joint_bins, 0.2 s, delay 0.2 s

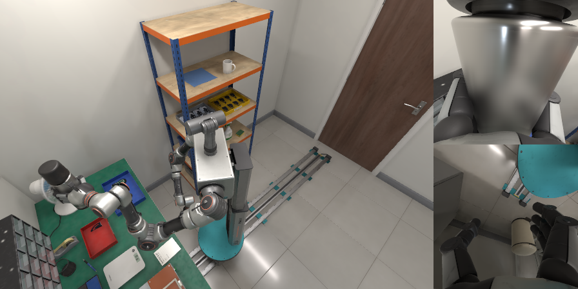R joints 37 13 -115 74 -156 44 125, 264 -46 598, 14 16 -98, -91 41 -7, 93, tips 0 -56 145, 23 54 147, 0 55 147, -23 55 147. L joints 58 5 -10 120 31 -82 99, 683 157 1517, 85 -53 -1, -53 -85 1, 22, tips 0 24 142, 23 -16 144, 0 -16 143, -23 -17 144. Torso joints 843. Base. Camera 104 702 2237, -8 -68 -72, -99 13 -2

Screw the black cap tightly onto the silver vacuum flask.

128 128 128 128 128 129 128 189 128 128 128 128 128 128 128 128 128 128 128 128 128 129 129 128 129 128 128 14 128 128 128 128 128 128 128 128 128 128 128 128 128 118 121 127
